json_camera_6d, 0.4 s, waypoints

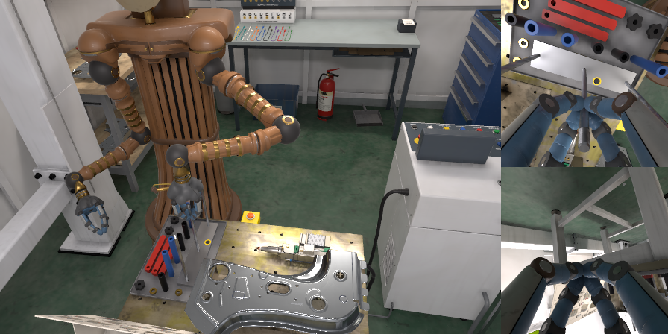R -699 298 1689, 54 83 -17, 70 -55 -45, 6, tips 0 -14 178, 11 -2 179, 1 11 178, -10 -1 179. L -233 184 1395, 5 78 62, -78 -35 51, 6, tips 0 12 178, 13 0 179, 0 -13 178, -13 0 178. Base. Camera 1233, -5 -78 -62
{"right": {"position": [-0.699, 0.298, 1.689], "rotation": [0.465, -0.126, 0.876, 0.705, -0.547, -0.453], "gripper": 0.006, "thumb": [0.000, -0.014, 0.178], "index": [0.011, -0.002, 0.179], "middle": [0.001, 0.011, 0.178], "ring": [-0.010, -0.001, 0.179]}, "left": {"position": [-0.233, 0.184, 1.395], "rotation": [-0.619, 0.510, -0.597, -0.784, -0.353, 0.511], "gripper": 0.006, "thumb": [0.000, 0.012, 0.178], "index": [0.013, 0.000, 0.179], "middle": [0.000, -0.013, 0.178], "ring": [-0.013, 0.000, 0.178]}, "base": [0.000, 0.000, 0.000]}

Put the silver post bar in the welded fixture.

{"right": {"position": [-0.699, 0.298, 1.689], "rotation": [0.466, -0.126, 0.876, 0.704, -0.548, -0.453], "gripper": 0.000, "thumb": [0.000, -0.013, 0.177], "index": [0.007, -0.003, 0.177], "middle": [0.001, 0.008, 0.176], "ring": [-0.006, 0.000, 0.177]}, "left": {"position": [-0.224, 0.161, 1.372], "rotation": [-0.646, 0.497, -0.580, -0.762, -0.372, 0.530], "gripper": 0.000, "thumb": [0.000, -0.007, 0.165], "index": [-0.019, 0.000, 0.156], "middle": [0.000, 0.016, 0.157], "ring": [0.016, 0.000, 0.157]}, "base": [0.000, 0.000, 0.000]}
